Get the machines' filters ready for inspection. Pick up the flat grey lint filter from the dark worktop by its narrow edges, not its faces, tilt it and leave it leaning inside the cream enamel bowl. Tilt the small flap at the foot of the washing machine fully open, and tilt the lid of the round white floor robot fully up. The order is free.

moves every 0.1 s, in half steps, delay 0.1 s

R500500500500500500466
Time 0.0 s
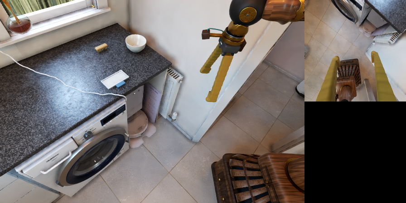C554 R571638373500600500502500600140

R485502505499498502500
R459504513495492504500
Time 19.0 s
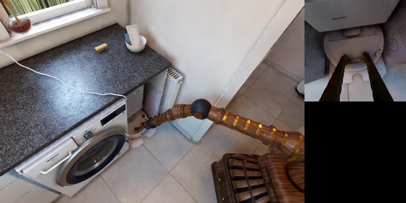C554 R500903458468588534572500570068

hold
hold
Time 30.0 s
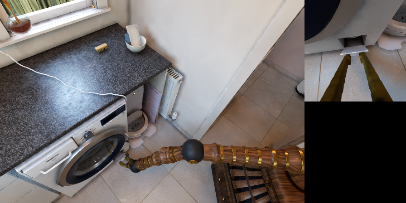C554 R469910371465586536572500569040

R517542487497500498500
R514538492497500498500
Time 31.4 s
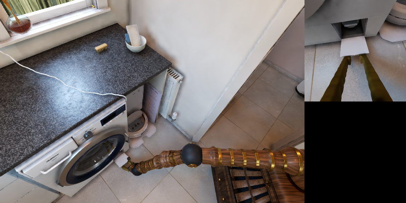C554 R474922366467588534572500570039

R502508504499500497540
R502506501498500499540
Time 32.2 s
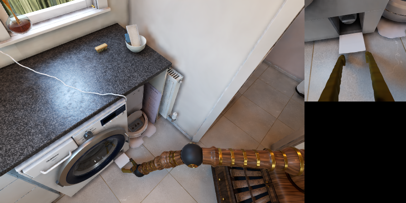C554 R479922364467588534571500570095

R536420510499492497500
R538416511499492497500
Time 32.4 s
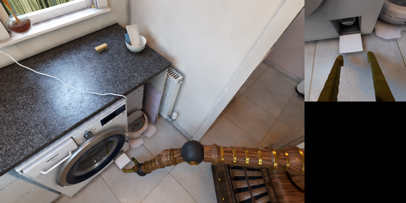C554 R483916364466588533570500572110

R535420512498492496500
R530430512498492496500
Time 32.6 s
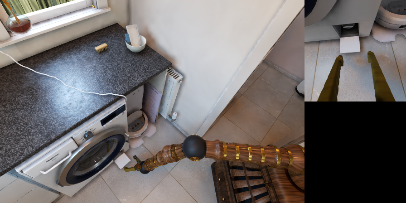C554 R488904365465588531566501575110

R524444510499494497500
R519462507
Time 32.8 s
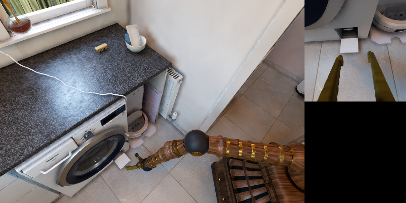C554 R490899366464589529564501577110

R510480504
R503494502501500498500
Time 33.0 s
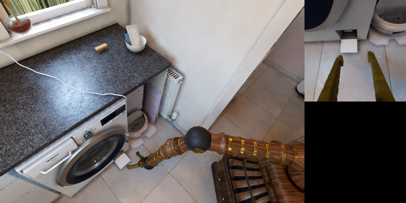C554 R492894367464589529563501577110

hold
hold
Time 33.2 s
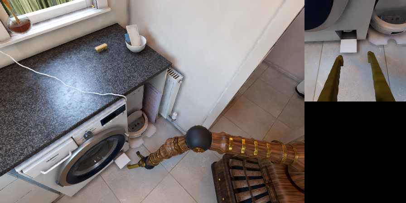C554 R492894367464589529563500577110

hold
hold
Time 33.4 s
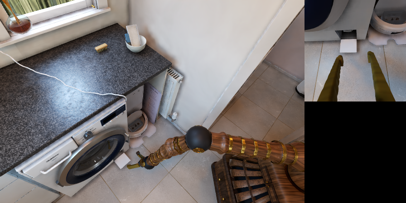C554 R492894367465589529563500577110

hold
hold
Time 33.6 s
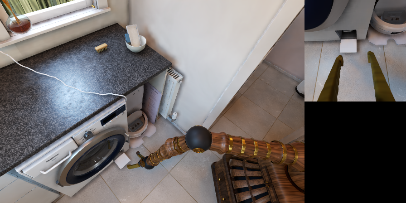C554 R492894367465589529563500577110

hold
hold
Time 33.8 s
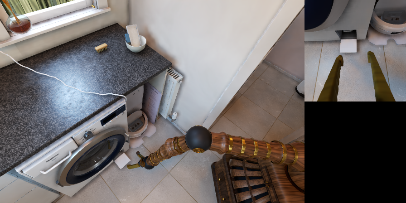C554 R492894367465589529563500577110

hold
hold
